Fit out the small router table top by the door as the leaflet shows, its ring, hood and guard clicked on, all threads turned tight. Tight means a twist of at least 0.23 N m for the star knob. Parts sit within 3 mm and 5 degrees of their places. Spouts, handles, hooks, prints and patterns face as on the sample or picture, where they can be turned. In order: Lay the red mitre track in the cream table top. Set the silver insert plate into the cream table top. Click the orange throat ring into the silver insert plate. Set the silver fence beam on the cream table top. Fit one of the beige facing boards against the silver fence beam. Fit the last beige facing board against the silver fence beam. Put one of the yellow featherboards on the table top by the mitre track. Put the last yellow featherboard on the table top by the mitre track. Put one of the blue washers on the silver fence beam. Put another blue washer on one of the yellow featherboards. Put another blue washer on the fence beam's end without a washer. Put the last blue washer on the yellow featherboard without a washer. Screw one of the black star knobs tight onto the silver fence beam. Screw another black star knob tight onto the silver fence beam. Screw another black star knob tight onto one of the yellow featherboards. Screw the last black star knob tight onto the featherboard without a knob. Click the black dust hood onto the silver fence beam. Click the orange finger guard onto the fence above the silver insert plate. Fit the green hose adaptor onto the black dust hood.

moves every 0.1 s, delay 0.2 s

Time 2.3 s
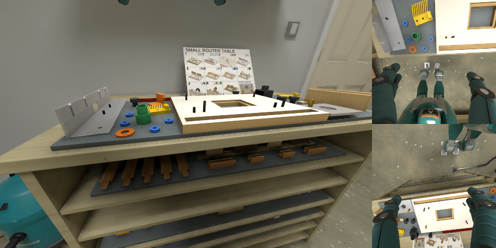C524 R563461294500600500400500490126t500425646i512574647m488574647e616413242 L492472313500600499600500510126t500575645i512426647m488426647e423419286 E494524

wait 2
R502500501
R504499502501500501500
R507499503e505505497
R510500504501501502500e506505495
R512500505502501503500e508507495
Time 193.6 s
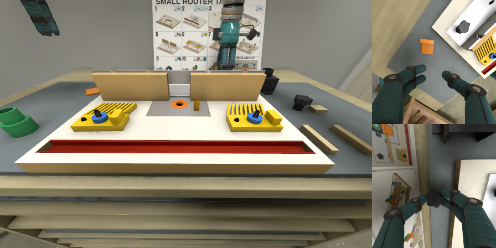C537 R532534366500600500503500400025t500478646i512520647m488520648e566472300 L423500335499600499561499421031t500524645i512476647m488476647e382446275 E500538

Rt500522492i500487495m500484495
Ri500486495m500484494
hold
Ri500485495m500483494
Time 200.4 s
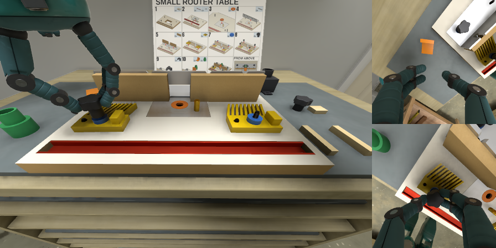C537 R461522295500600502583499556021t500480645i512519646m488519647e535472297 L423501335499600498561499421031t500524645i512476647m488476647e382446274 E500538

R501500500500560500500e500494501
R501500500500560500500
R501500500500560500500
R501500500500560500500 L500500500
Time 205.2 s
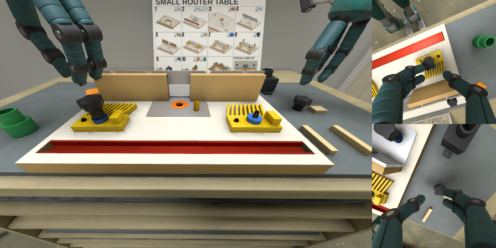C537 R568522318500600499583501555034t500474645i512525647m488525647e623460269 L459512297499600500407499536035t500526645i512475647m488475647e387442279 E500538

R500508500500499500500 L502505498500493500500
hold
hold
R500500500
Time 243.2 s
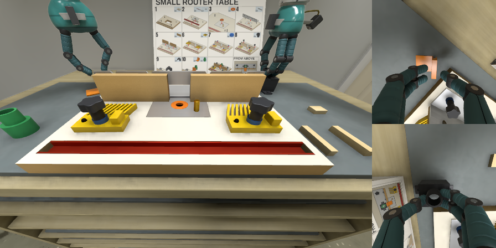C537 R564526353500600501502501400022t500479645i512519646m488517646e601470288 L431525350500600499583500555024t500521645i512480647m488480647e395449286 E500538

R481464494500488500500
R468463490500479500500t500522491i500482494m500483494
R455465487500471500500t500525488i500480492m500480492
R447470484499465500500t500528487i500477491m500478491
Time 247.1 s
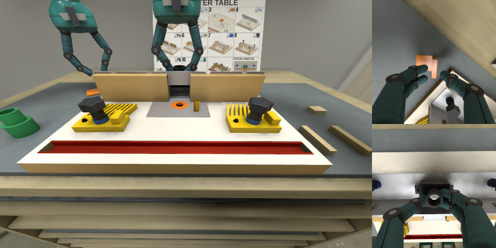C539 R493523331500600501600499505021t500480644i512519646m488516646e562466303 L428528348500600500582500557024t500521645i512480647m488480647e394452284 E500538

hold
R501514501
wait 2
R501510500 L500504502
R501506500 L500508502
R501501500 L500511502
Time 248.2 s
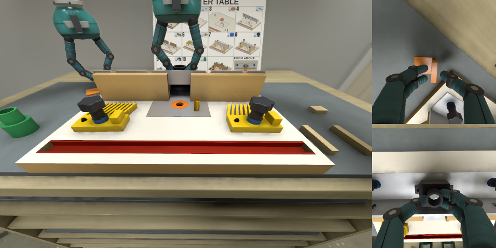C537 R495520331501600500600499503021t500480644i512519646m488516646e563463301 L431529350501600499583500555024t500521645i512480647m488480647e395451287 E500538

hold
hold
Lt500495500i500506500m500505500
hold
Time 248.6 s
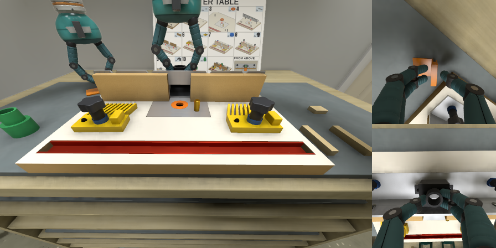C537 R496520331501600500600499503021t500479644i512519646m488516646e563463301 L431531350501600499583500555024t500521645i512480647m488480647e396452287 E500538

L500501500t500495500m500505500
Lt500495500i500506500m500505500
Lt500495500i500506500m500505500
Lt500495500i500506500m500505500
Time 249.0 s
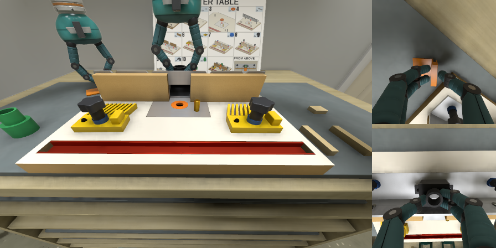C537 R496520331501600500600499503021t500479644i512519646m488516646e563463301 L431531350501600499583500555014t500516645i512485647m488485647e396452287 E500538

Lt500501500i500501500m500506500
Lt500493497i500506497m500505498
Lt500481491i500515493m500513494
Lt500470483i500522488m500520489
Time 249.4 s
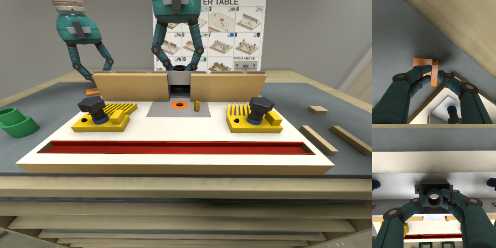C537 R496520331501600500600499503021t500479644i512519646m488516646e563463301 L431531350501600499583500555010t500515646i512488648m488488647e396452287 E500538

Lt500469482i500524488m500522488
Lm500523488
hold
hold
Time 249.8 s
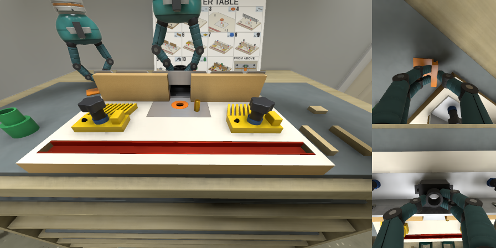C537 R496520331501600500600499503021t500479644i512519646m488516646e563463301 L431531350500600499583500555006t500512645i512490646m488489646e396452287 E500538

Rt500515494i500488496m500488496
Rt500499500i500499500m500499500
Rt500498500i500501500m500501500
Rt500498500i500503500m500502500
R499499500t500499499m500502499
Rm500502499
Rt500499500
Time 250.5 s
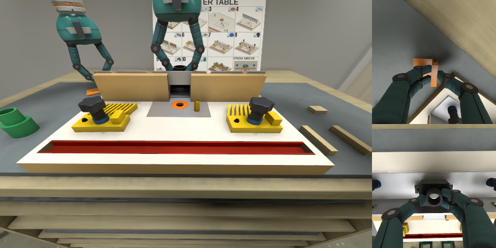C537 R496520331501600500600499503027t500476645i512522647m488519647e563463301 L431531350500600499583500555006t500512645i512490646m488489646e396452287 E500538

Rt500501500
L500497500
L500492500
R500497500 L500483499500499500500
R500490500 L501473499
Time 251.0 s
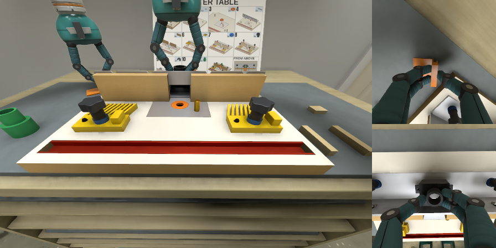C537 R496520331501600500600499503028t500476644i512523646m488520646e563463301 L431531350500600499583500555006t500512645i512490647m488489646e396452287 E500538

R503480500 L508464496500496500500e501478497
R509472500500501500500 L520457491500491500500e504475498
R523468499500503500500t500499501i500501500m500503501 L533457485500486500500
R540470499500506500500 L544463480500481500500
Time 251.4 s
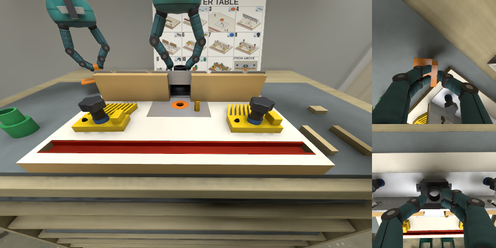C537 R496515331501600500600499503028t500477644i512523646m488521646e563460301 L432520349500600499582500558006t500512645i512490647m488489646e395446286 E500538

R554475500500508501500t500491501i500509500m500511501 L552472478500478500500
R562481500499509501500t500485500i500515500m500516500 L556479476499477500500
R565487500499509500500t500486500 L557486475499476500500e526484509
R565491500499509500500 L557490475500475500500e530485510
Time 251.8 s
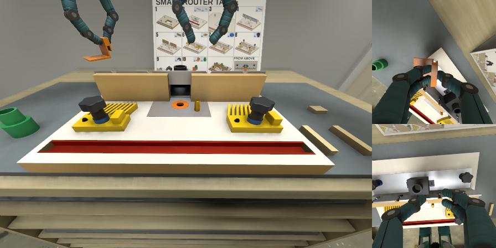C537 R512502331500600501600500495032t500475645i512525646m488524647e578454299 L450504341500600500564500577005t500512645i512490647m488489646e400437287 E500538

R561495499499509500500 L558495475500474500500e533487510
R554499499500508500500 L558501475500474499500
R541503500500506500500 L551506477500477499500
R525507500500504500500 L542512481499481500500
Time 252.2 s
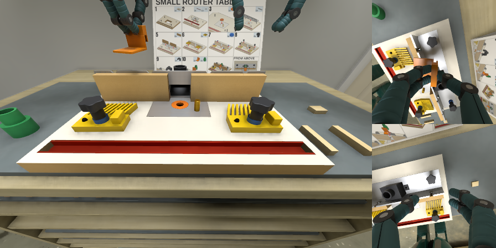C537 R539498331500600500598500481059t500461645i512538646m488538647e600452289 L475500330499600500532500595005t500512645i512490647m488489646e412431291 E500538

R511506501 L529514488499487500500
R503503501 L515513494500493499500
L505510498500497499500
L501505499
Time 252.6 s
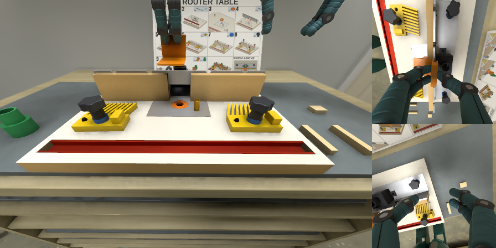C537 R552500331499600500597501475060t500461645i512538646m488538647e608453283 L493504322499600500504500600005t500512645i512490647m488489646e426430295 E500538

R500500500
L500500500
hold
hold
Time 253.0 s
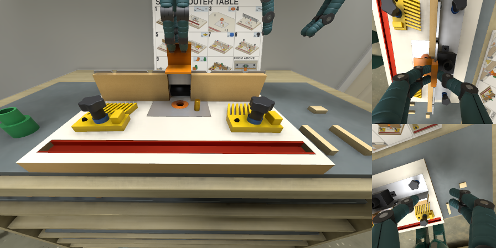C537 R552500331500600500597500475060t500461645i512538646m488538647e609453283 L495506321500600500502500600005t500512645i512490647m488489646e427431295 E500538

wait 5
L500501502499499501500
L500503502497499501500
L500505501
L500505501
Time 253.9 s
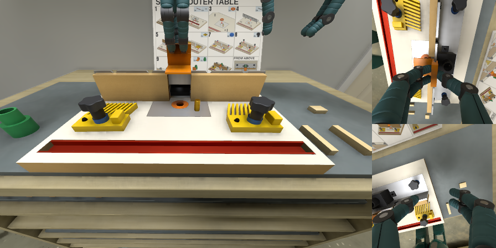C537 R552500331500600500597500475060t500461645i512538646m488538647e609453283 L495507322499600499501501600005t500512645i512490647m488489646e427431296 E500538

L500505501
L500505500
L500506500
L500507500
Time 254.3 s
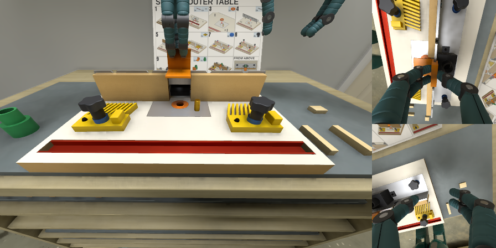C537 R552500331500600500597500475060t500461645i512538646m488538647e609453283 L495509322499600497501503600005t500512645i512490647m488489646e428433296 E500538

L500507501
L499507501
L499507501
L500507500
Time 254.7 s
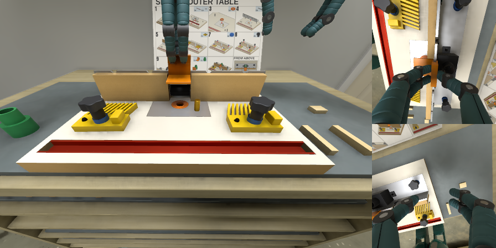C537 R552500331500600500597500475060t500461645i512538646m488538647e609453283 L495512322499600497501503600005t500512645i512490647m488489646e428435297 E500538

L500507500
L500507500
L500507500
L500508500
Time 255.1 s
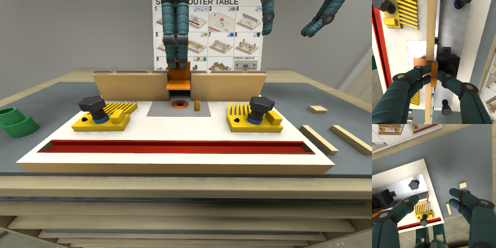C537 R552500331500600500597500475060t500461645i512538646m488538647e608453283 L494515323499600497501503600005t500512645i512490647m488489646e428436297 E500538

L500509500
L500511500
L500511500
L499512500
